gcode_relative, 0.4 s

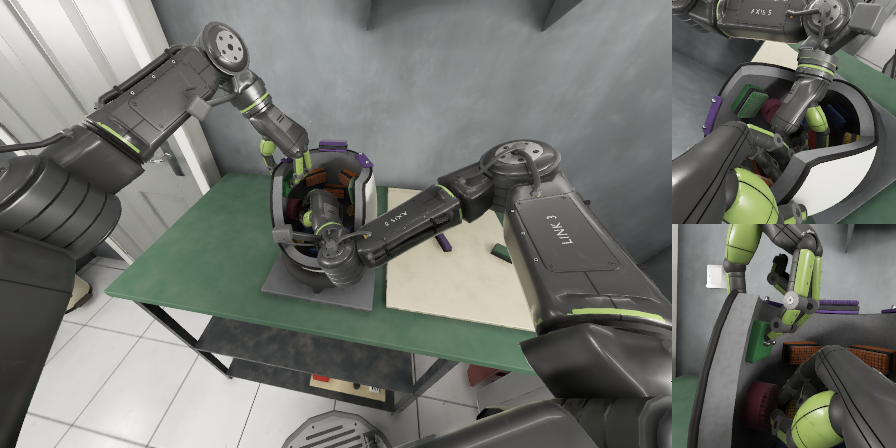R 532 -50 154, 70 36 -61, 71 -42 57, 0, tips 15 38 121, 16 61 124, 6 44 72, -10 40 64, -21 39 58. L 544 -25 246, 25 8 -96, 47 86 19, 26, tips 16 -20 124, 29 -62 124, 4 -61 124, -10 -43 56, -22 -42 51. Base. Camera 101 -23 499, 71 -18 -68, -24 -97 0

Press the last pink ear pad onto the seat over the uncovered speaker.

T1 G91 G1 X-19.6 Y-12.0 Z-0.9 A-6.6 B7.0 C-0.4 S20.5
T1 M100 (thumb) -1.5 -15.9 3.1
T1 M100 (index) -1.6 12.6 2.6
T1 M100 (middle) 0.1 0.1 1.1
T1 M100 (ring) 0.1 -0.1 2.0
T1 M100 (little) -1.0 0.0 1.5
T2 G91 G1 X1.7 Y2.2 Z2.5 A0.0 B0.0 C0.0 S11.6
M100 (base) 0.1 0.1 0.0
